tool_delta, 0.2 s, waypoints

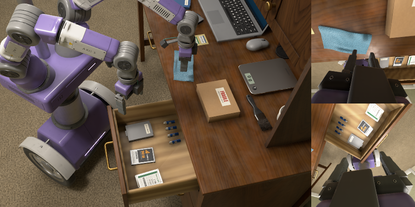R -86 977 723, 0 100 0, -54 0 -84, 94. L 119 1065 974, 0 100 1, -7 1 -100, 37. Camera 1300, 0 81 59, 100 0 0

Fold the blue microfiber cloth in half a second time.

L503503518501500499500
